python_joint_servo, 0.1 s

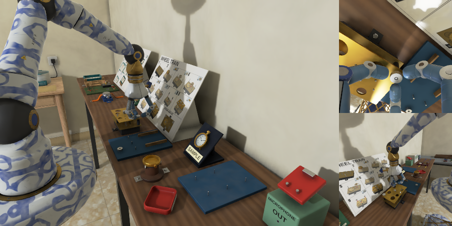R joints -70 36 -51 106 34 55 88, 437 232 927, -1 0 -100, 11 -99 0, 25, tips 0 -20 132, 18 10 132, -18 10 133. Torso joints 522. Base. Camera 189 -604 1303, 39 84 -38, 90 -43 -1
arm.servo_j([-1.228, 0.629, -0.894, 1.851, 0.592, 0.961, 1.530])
arm.gripper.move(0.025)
arm.move_thumb(0.000, -0.020, 0.132)
arm.move_index(0.018, 0.010, 0.132)
arm.move_middle(-0.018, 0.010, 0.133)
torso.move(0.522)
base.move(0.000, 0.000, 0.000)

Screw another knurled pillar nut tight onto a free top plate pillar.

arm.servo_j([-1.151, 0.578, -0.779, 1.853, 0.502, 0.926, 1.147])
arm.move_thumb(0.000, -0.020, 0.133)
